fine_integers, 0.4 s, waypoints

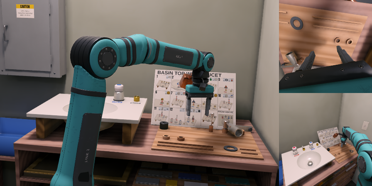R 511 -477 954, 1 1 -100, -16 99 1, 72. Base. Camera -841 -192 1328, 98 -2 -21, -2 -100 3
51113,-47730,95432,-2530,31217,125,7240,0,0,0

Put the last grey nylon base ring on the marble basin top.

42144,-59889,88495,-5953,30796,3,7240,-1,-1,1
